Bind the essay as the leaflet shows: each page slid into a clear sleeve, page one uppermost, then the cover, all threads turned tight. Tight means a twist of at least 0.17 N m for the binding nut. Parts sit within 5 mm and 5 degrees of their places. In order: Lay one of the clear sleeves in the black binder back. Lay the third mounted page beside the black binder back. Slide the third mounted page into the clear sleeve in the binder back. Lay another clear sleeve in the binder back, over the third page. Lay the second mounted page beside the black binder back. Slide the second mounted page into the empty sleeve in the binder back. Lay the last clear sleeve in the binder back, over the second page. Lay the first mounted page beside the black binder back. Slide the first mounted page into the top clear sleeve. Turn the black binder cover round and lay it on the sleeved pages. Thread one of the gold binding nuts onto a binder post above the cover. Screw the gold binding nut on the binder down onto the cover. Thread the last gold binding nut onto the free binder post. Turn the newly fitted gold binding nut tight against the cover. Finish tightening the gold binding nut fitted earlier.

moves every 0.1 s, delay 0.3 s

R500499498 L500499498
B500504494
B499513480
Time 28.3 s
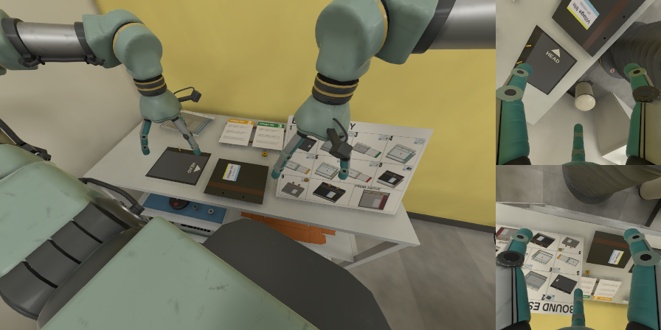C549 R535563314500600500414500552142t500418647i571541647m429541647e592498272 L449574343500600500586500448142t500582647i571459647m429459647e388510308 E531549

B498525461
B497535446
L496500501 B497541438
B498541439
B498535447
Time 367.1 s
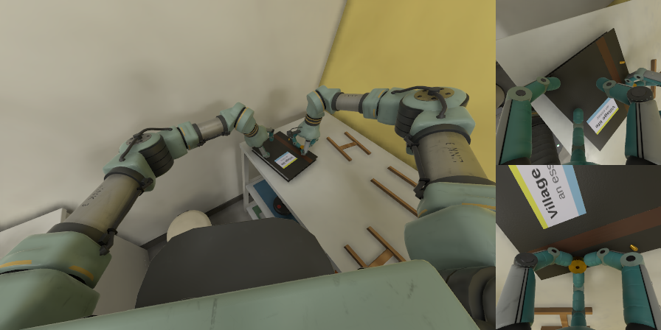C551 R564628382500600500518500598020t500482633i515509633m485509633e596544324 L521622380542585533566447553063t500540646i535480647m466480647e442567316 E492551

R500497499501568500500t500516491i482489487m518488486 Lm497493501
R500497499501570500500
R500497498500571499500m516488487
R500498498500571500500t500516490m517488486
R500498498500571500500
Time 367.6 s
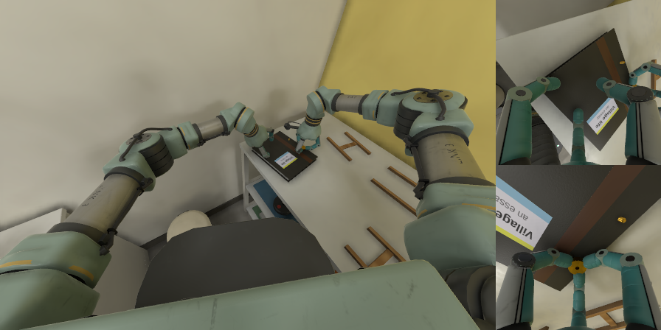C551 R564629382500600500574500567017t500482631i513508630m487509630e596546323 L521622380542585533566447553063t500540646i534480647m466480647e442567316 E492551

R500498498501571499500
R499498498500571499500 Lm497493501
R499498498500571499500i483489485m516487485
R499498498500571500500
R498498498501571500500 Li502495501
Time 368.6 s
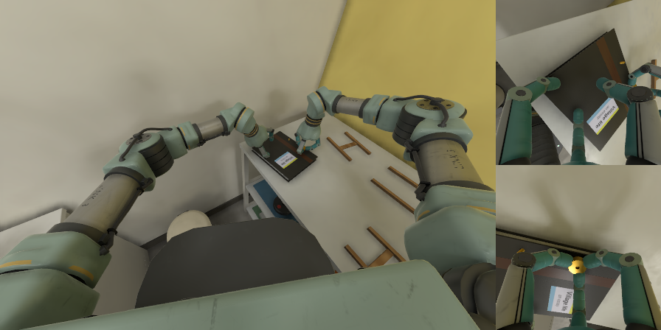C551 R564629381500600500531500405016t500483631i513508630m487509630e598550322 L521622380542585533566447553063t500540646i534480647m466480647e442567316 E492551

R498498499500549500500
R498498499500527500500
Ri483488486m516486485
Lm496492500
hold
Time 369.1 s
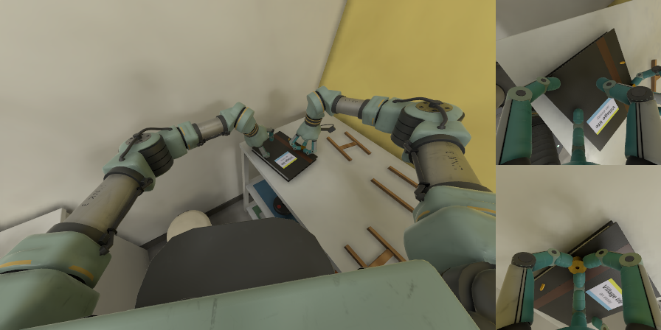C551 R564629381500600500446500416016t500483631i513508631m487509630e599551322 L521622380541585533566447553063t500540646i534480647m465480647e442567316 E492551

hold
R499498499500517500500 Li503495501m497493501
R498498499500533500500
R498498500500547500500
R498498500500549499500m515485485
R499498500500536500500 Lm497493502
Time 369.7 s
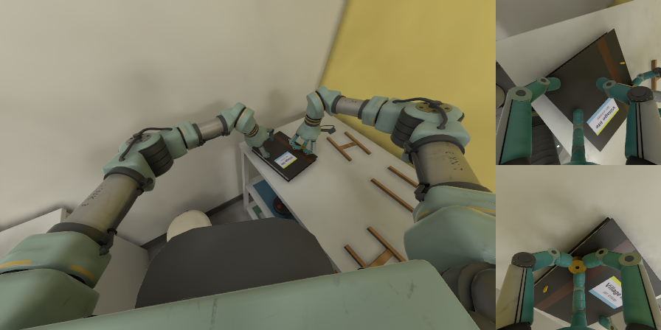C551 R564629381500600500440500420016t500482631i514507631m487509630e598551322 L521622380541585533566447553064t500540646i534480646m465480646e442567316 E492551

R499498499500520500500
R499498499500508500500
Li503495501m497493502
hold
hold
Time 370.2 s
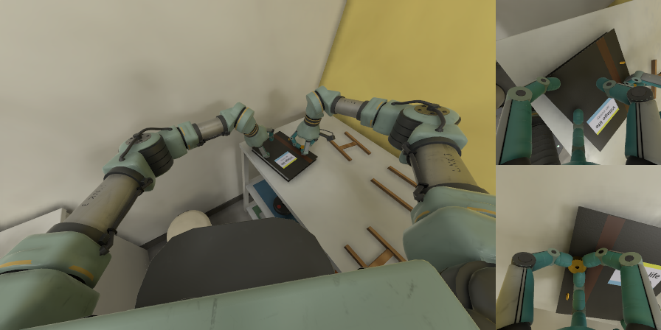C551 R564629381500600500407500463017t500482631i514507631m487509630e598553322 L521622380541585533566447553064t500540646i534480647m465480646e442567316 E492551

R499498499500516500500 Li503495501
R499498500500533500500m514485486
R499498500500547500500
R499498500500549500500 Lm497494501
R499498500501536500500
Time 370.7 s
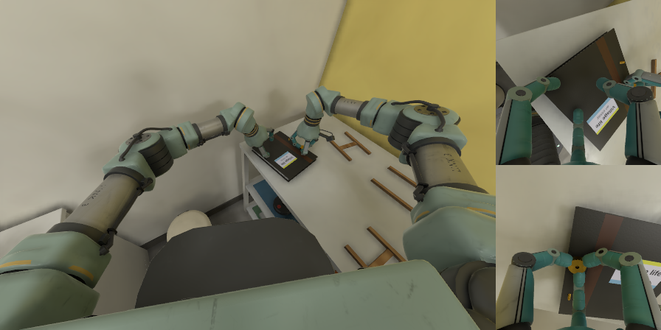C551 R564629381501600500406500467017t500482631i514507631m487509630e598553322 L521622380542585533566447553064t500540646i535480647m466480647e442567316 E492551

hold
R499498499500508500500
hold
hold
Rt500517489i483490486m513484486
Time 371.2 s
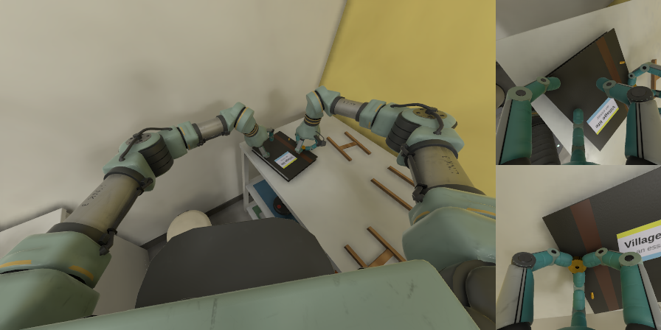C551 R564629381501600500402501521017t500482632i514507631m487509630e598555322 L521622380542585533566447553064t500540646i535480647m466480647e442567316 E492551

R499498499501509500500
R499498500501525500500
R499498500501540500500
R499498500500549500500
R499498500500543500500
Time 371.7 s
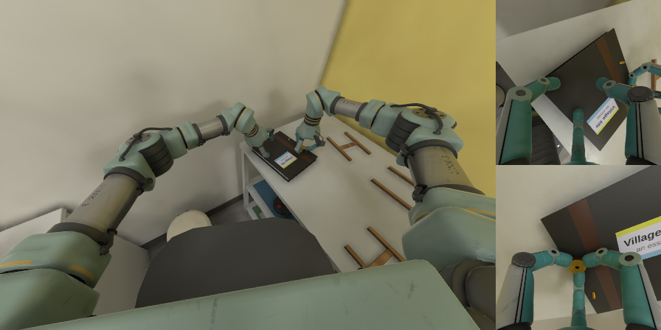C551 R564629381501600499403501524017t500482632i514507631m487508630e598555322 L521622380542585533566447553064t500540646i535480647m466480647e442567316 E492551

R499498500500528500500
Lm496494501
hold
hold
Rt500517488i482492487m512483486 Li503494501
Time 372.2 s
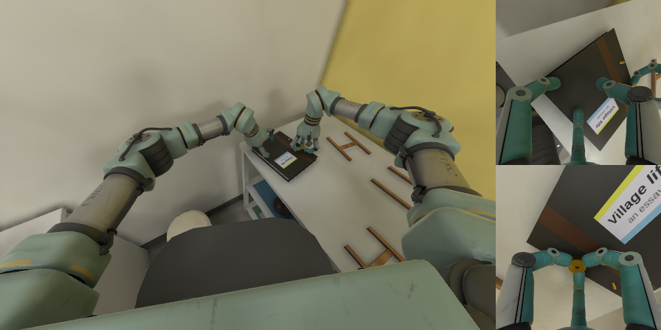C551 R564629382500600499429501571017t500482632i515506631m487509630e598557322 L521622380542585533566447553064t500540646i535480647m466480647e442567316 E492551

R499498499500502500500
R499498499500511500500 Lm496494502
R499498499501522500500
R499498500501530500500
R499498500501531500500
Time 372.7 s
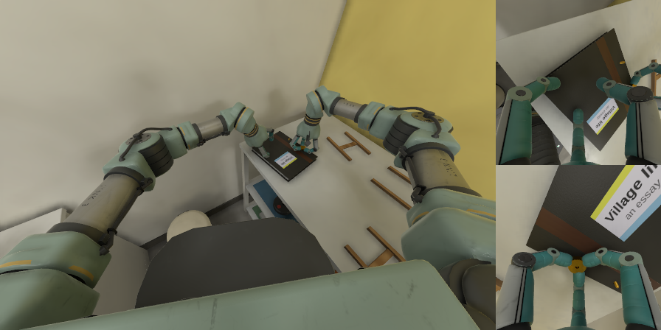C551 R564629382500600499432501573017t500482632i514507631m487508630e598557322 L521622380541585533566447553064t500540646i535480647m465480646e442567316 E492551

R499498500500523500500
R499498499500514500500
hold
Rm512482486
hold
